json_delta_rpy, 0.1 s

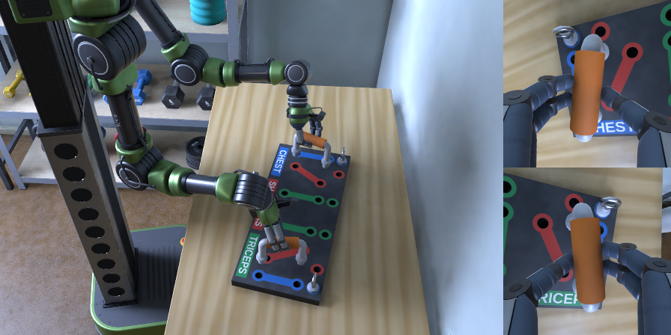R 442 -424 950, 31 -29 -91, -17 -95 24, 27, tips 0 -21 145, 12 23 147, -12 22 147. L 614 -42 950, 39 -1 -92, -60 -76 -24, 27, tips 0 22 145, 12 -22 146, -12 -22 147. Base. Camera 244 -1266 2122, 10 69 -72, 99 -15 -1

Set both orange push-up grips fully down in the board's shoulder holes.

{"right": {"position": {"x": 3.5, "y": 8.4, "z": -2.9}, "rotation": {"roll": 0.0, "pitch": 0.0, "yaw": 3.4}, "grip": 0.09}, "left": {"position": {"x": -3.4, "y": -7.9, "z": -2.6}, "rotation": {"roll": 0.0, "pitch": -0.1, "yaw": -3.4}, "grip": 0.10}}
